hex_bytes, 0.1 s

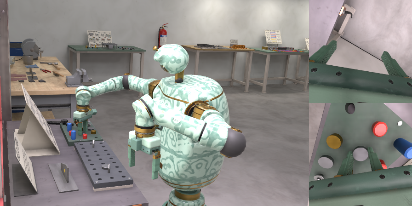R -347 690 1988, 0 100 0, -41 0 -91, 35. L -6 533 1198, 1 100 0, 66 0 -75, 110. Base. Camera 728, 1 25 97, 100 -6 0

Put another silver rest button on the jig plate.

8037FF795800800800C56800800800800800800000800800800
